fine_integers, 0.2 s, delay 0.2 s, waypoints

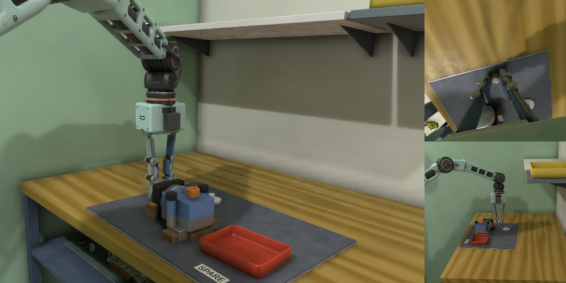R 580 352 31, 0 -1 -100, 100 -2 0, 23. Base. Camera 95 -313 288, 68 71 -19, 72 -69 3
57974,35181,3108,22417,21927,-125,2306,0,0,0

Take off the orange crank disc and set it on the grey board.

57292,33308,9743,22357,21962,-46,2309,22,12,0
